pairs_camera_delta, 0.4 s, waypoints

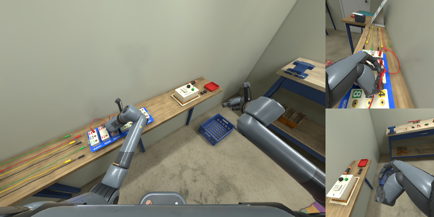R 326 -26 556, -41 2 91, 89 -21 40, 9, tips 17 28 107, 26 64 109, 6 44 75, -13 40 67. L -319 88 675, -42 6 91, 68 -65 35, 0, tips 17 -35 108, 25 -56 110, 6 -45 64, -14 -43 57. Base. Head 0 48. Camera 626, 0 -67 -74

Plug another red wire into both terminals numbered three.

R: position x=+0 y=+0 z=+0 grip=-1 thumb thumb_x=+0 thumb_y=+0 thumb_z=+0 index index_x=+0 index_y=+0 index_z=+0 middle middle_x=+0 middle_y=+0 middle_z=-1 ring ring_x=+0 ring_y=+0 ring_z=+0 | L: position x=+0 y=+2 z=+3 grip=+1 thumb thumb_x=+3 thumb_y=-13 thumb_z=-6 index index_x=-1 index_y=+13 index_z=-8 middle middle_x=+0 middle_y=+0 middle_z=+0 ring ring_x=+0 ring_y=+0 ring_z=+0 | base forward=+0 left=+0 turn_left=+0.0
